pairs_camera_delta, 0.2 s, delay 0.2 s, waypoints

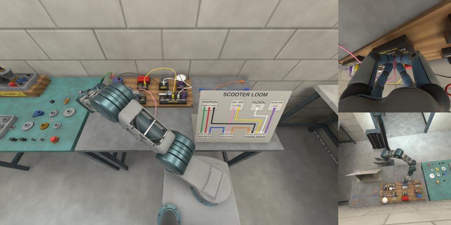R -223 -105 818, 37 -6 93, -28 -96 5, 15, tips 0 -15 156, 16 0 156, 0 19 158, -19 0 157. Base. Head 2 56. Camera 1536, 0 -56 -83

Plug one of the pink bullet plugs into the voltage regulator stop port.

position x=-1 y=+1 z=+0 rotation rx=-0.1 ry=+0.0 rz=-0.1 grip=-15 thumb thumb_x=+0 thumb_y=+0 thumb_z=+0 index index_x=+0 index_y=+0 index_z=+0 middle middle_x=+0 middle_y=-5 middle_z=-2 ring ring_x=+5 ring_y=+0 ring_z=-2 | base forward=+0 left=+0 turn_left=+0.0 | head pan=-0.2 tilt=-0.1
